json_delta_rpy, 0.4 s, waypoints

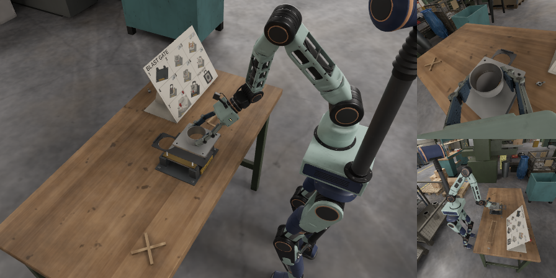R 526 158 134, 57 58 -58, 71 -70 0, 78. Base. Camera 6 1011 1140, 33 -61 -72, -88 -47 -1

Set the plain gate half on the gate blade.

{"arm": {"position": {"x": 27.3, "y": 34.9, "z": -13.8}, "rotation": {"roll": 0.0, "pitch": -0.1, "yaw": -0.2}, "grip": 0.50}, "base": {"forward": 0.0, "left": 0.3, "turn_left": 0.0}}
